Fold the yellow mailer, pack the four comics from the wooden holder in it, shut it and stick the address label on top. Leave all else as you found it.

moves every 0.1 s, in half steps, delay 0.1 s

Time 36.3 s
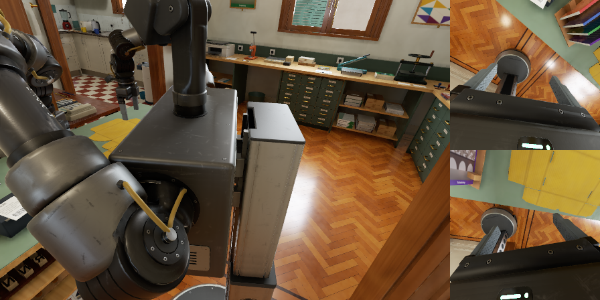C531 R401605492500600500506500600110e459513500 L385598388500600500506500600110e411504331

hold
R500494500 L500494500
R500480500e500482500 L500480500e500482500
R501462498e500462500 L500462500e500462500
R501448498e500448500 L501450498e500448500
R502452499e499450502 L501452498e498450499
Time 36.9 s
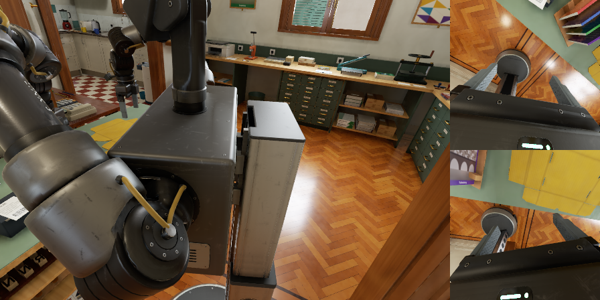C531 R400601492500600500506500600110e459508500 L385594388500600500506500600110e412499331

R500462500e499462502 L501464498e498462499
L500480500
hold
hold
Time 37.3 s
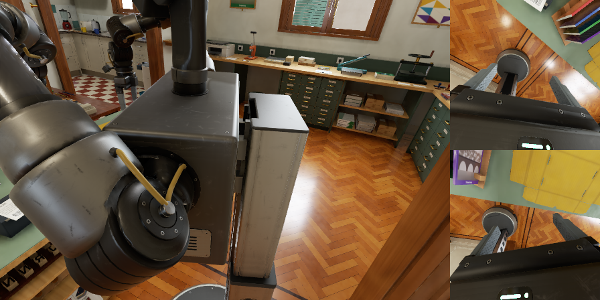C531 R400595492500600500506500600110e459503500 L386588388500600500506500600110e411494331

hold
hold
hold
Le492506498
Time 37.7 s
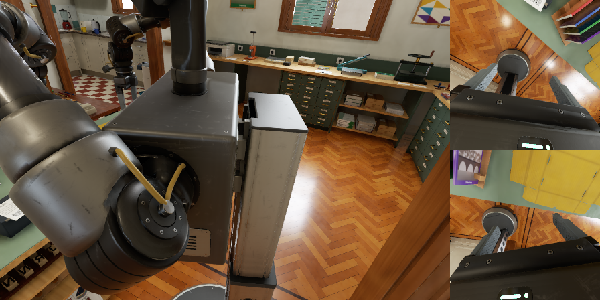C531 R400595492500600500506500600110e459503500 L386588388500600500506500600110e412494331

Le479516492
Le470526490
R501500498 Le468530489
Le473526493
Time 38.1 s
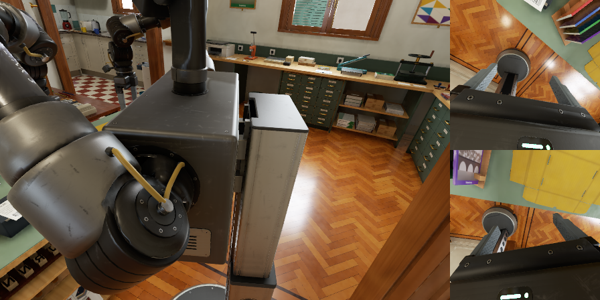C531 R400595493500600500506500600110e459503500 L385588388500600500506500600110e407498329

hold
hold
hold
hold
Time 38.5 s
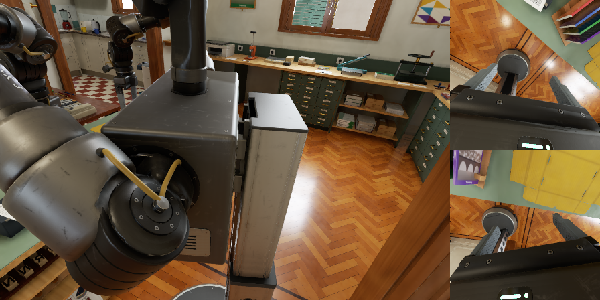C531 R400595492500600500506500600110e459503500 L385588388500600500506500600110e405500329

B500500497
B500500490
B500500481
B500500472
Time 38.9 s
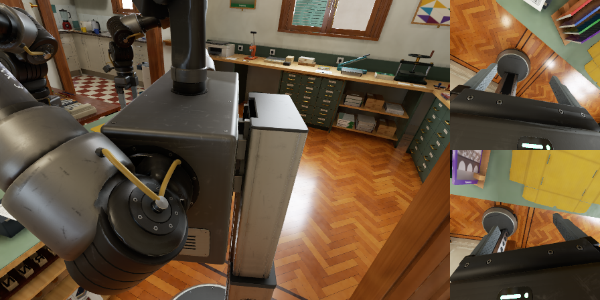C531 R402595494500600500508500600110e462503501 L386588389500600500508500600110e404500331

R503500503 B500500463
R503500503 L501500502 B500500456
L501500502 B500500449
R502500501 B500500443
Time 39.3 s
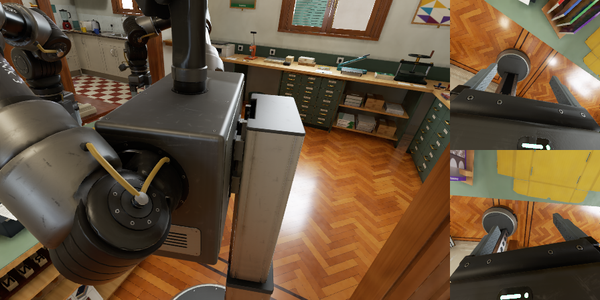C531 R418595503500600500519500598110e480503504 L390588401500600500518500598110e402500342

B500500436
R504500501 B500500431
B500500424
B500500421
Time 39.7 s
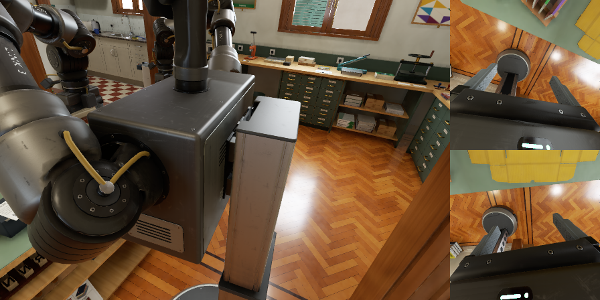C531 R446595515500600500536500593110e508503505 L399588420500600500536500593110e400500360

L502498501 B500500417
R501498498 B500500415
B500500412
B500500411
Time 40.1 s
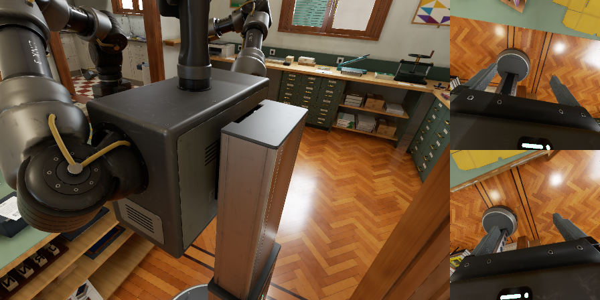C531 R484595523500600500557500582110e543503498 L417588441500600500557500582110e404500383

B500500410
L502500499 B500500412
R501498498 B500500412
B500500416
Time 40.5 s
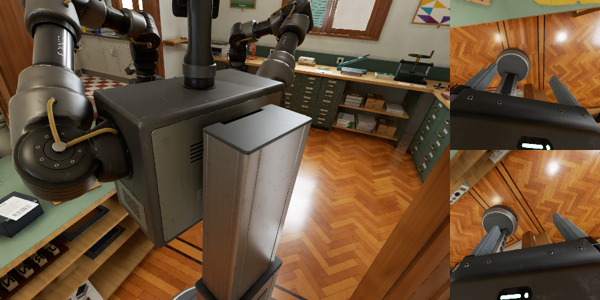C531 R526595520500600500576500565110e576503482 L440588458500600500576500565110e413500406

B500500418
B500500422
B500500425
L498500499 B500500431
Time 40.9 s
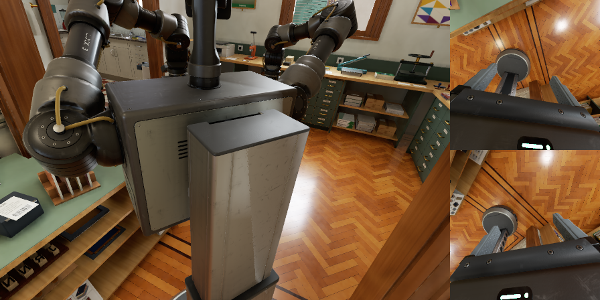C531 R562595509500600500589500546110e601503460 L465588468500600500589500546110e426500423

B500500436
R498500499 B500500444
R496500501 B500500451
L496500499 B500500458
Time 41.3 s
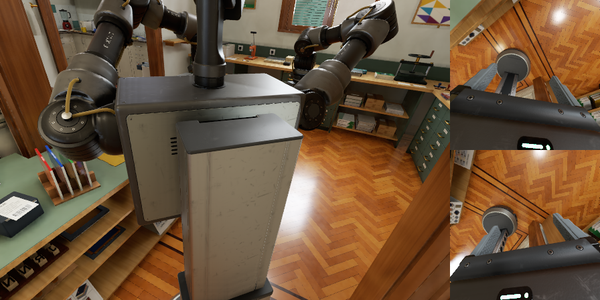C531 R588595495500600500595500530110e617503442 L484588472500600500595500530110e437500434

B500500466
B500500474
R498498501 B500500482
R496498501 L496500499 B500500491
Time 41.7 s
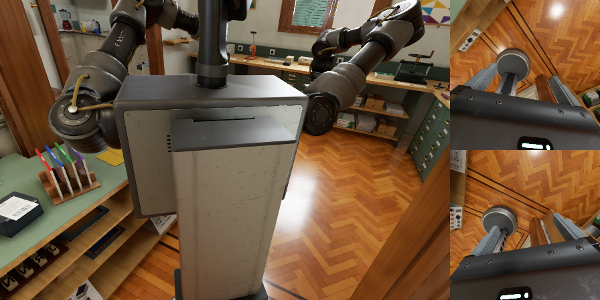C531 R599595486500600500598500521110e623503432 L495588473500600500598500521110e443500438

B500500497
L496500501 B500500499
B500500497
R500500500 B500500495
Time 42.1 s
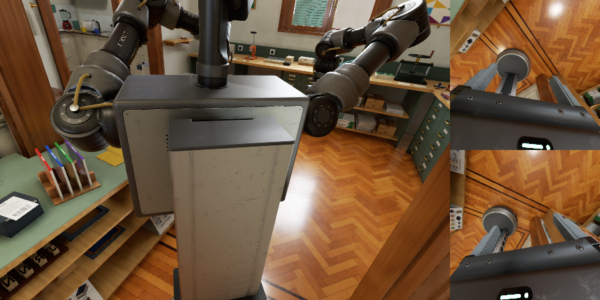C531 R600595485500600500598500520110e623503431 L495588473500600500598500520110e444500439

B500500493
B500500492
B500500491
B500500489
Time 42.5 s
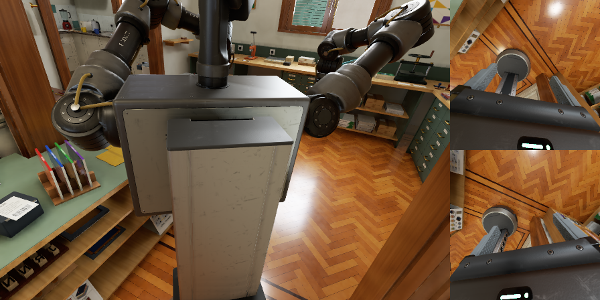C531 R603595483500600500598500518110e625503428 L498588473500600500598500518110e445500440

B500500488
B500500486
B500500486
B500500484
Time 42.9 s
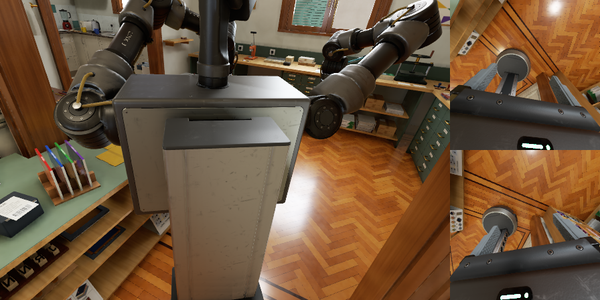C531 R607595479500600500599500514110e627503423 L502588473500600500599500514110e448500442

B500500484
B500500483
B500500482
B500500481
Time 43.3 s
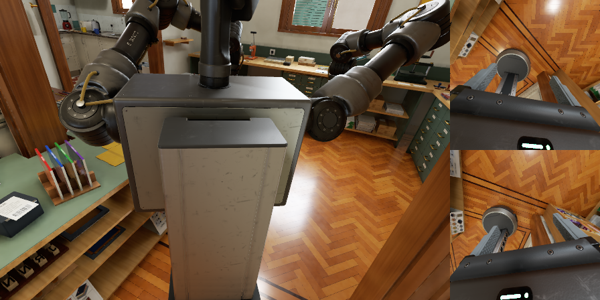C531 R613595474500600500600500510110e630503417 L507588472500600500600500510110e453500444

B500500481
B500500482
B500500481
B500500481
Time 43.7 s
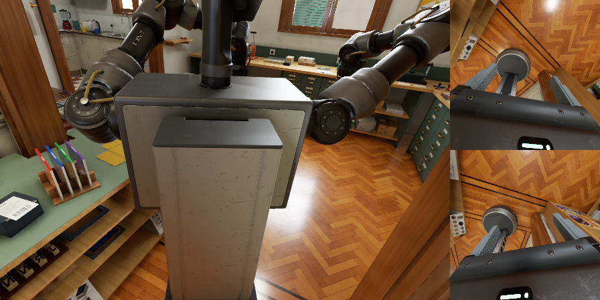C531 R619595468500600500600500504110e633503410 L513588472500600500600500504110e457500446

B500500481
B500500482
B500500483
B500500483
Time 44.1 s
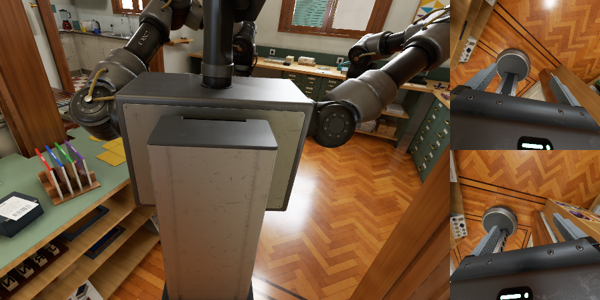C531 R625595461500600500600500499110e636503402 L519588470500600500600500499110e462500448

B500500484
B500500485
B500500486
B500500487
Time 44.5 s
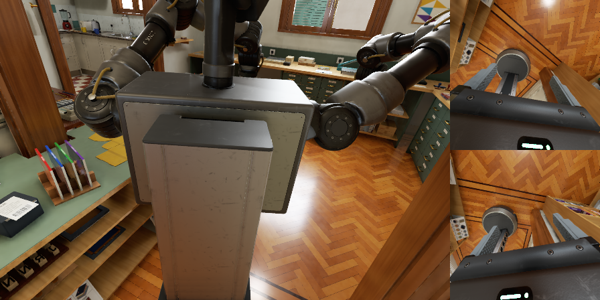C531 R629595455500600500600500495110e638503396 L524588469500600500600500495110e466500449

B500500488
B500500489
B500500491
B500500492
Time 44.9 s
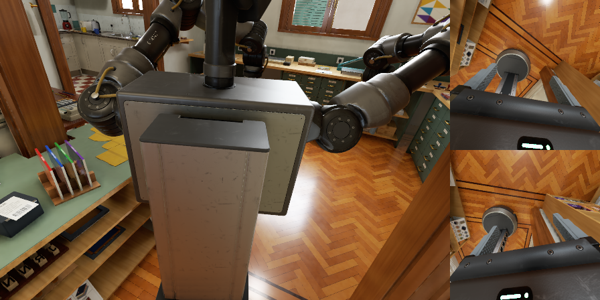C531 R632595451500600500600500491110e639503392 L528588468500600500600500491110e469500450

B500500494
B500500495
hold
hold
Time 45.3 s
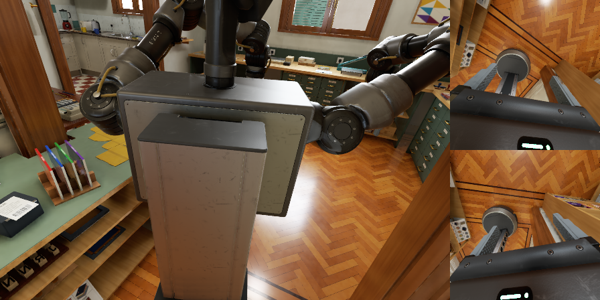C531 R634595448500600500599500490110e639503390 L530588468500600500599500490110e470500451

hold
hold
hold
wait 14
B504500499
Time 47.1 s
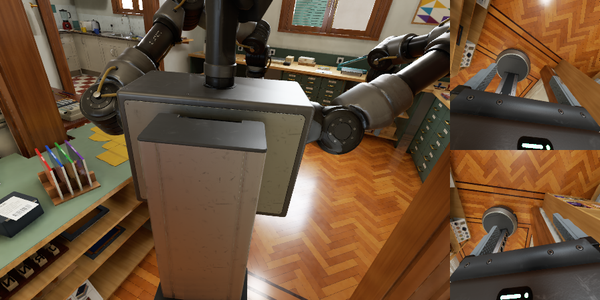C531 R634595448500600500599500490110e639503390 L530588468500600500599500490110e470500451

B512500497
B522500494
B532500491
B540500488
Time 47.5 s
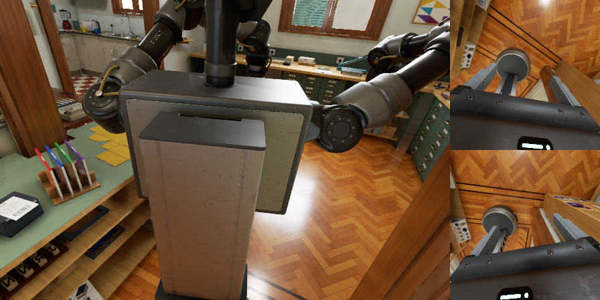C531 R635594452500600500599500489110e640503396 L531587472500600500599500489110e472500459

B548499486
B555499484
B561499483
B566499483
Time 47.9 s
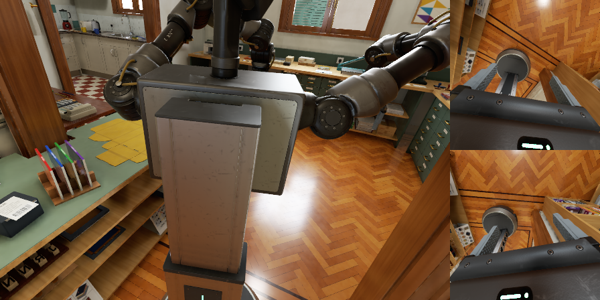C531 R641595467500600500599500485110e644503411 L538588492500600500599500485110e479500481

B570499481
B572499480
B575498479
R501500498 B574498479
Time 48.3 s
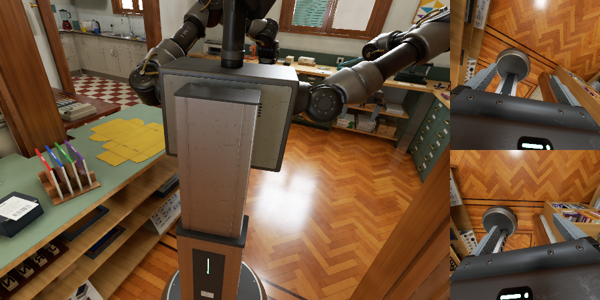C531 R651595488500600500598500479110e651503431 L549588518500600500598500479110e490500511

B574499480
B571499482
B568499481
B563499482
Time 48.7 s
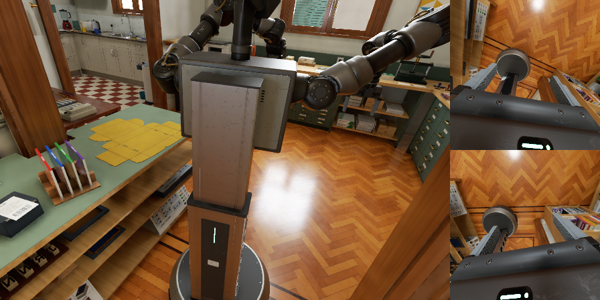C531 R662595508500600500596500473110e659503451 L563588544500600500596500474110e502500540

R499498498 B558499484
B551499486
B544499488
B536499491
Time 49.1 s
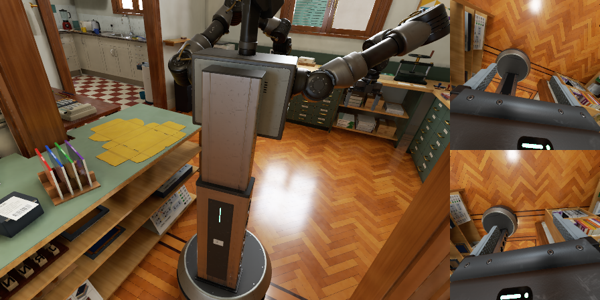C531 R671595523500600500595500469110e665503466 L574588564500600500595500469110e513500561

B526500493
B517500497
B508500499
B502500502
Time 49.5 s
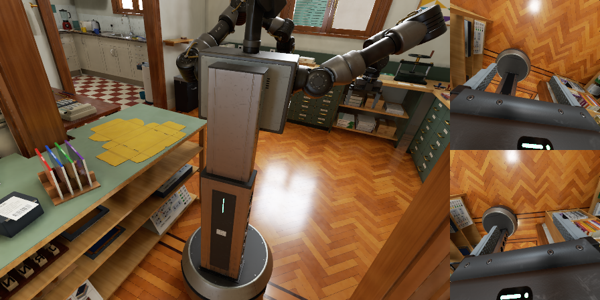C531 R676595530500600500595500468110e668503472 L579588573500600500595500468110e516500569

B499500509
B499500517
B500500526
R498500506 B500500534
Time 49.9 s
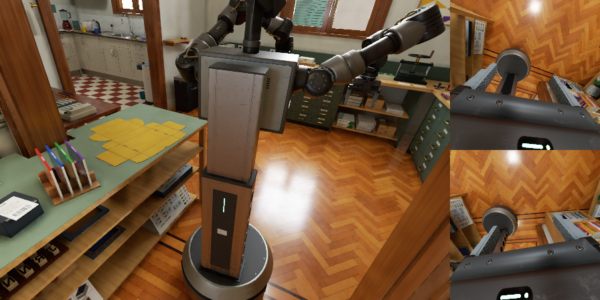C531 R674595534500600500596500471110e668503478 L575588573500600500596500471110e512500568

B500500542
L496500501 B500500549
B500500556
B500500562
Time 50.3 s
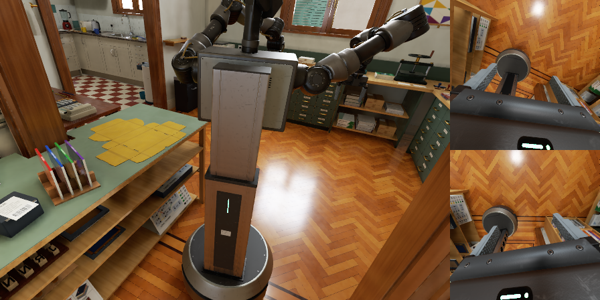C531 R665595553500600500598500483110e666503498 L562588580500600500599500483110e499500566

R498500501 L498500501 B500500567
B500500573
R497500503 B500500577
B500500582
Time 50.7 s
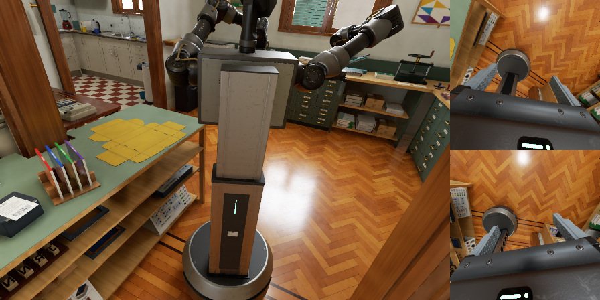C531 R646595580500600500600500502110e657503527 L541588586500600500600500502110e481500560

B500500584
B500500586
L498498499 B500500588
B500500589
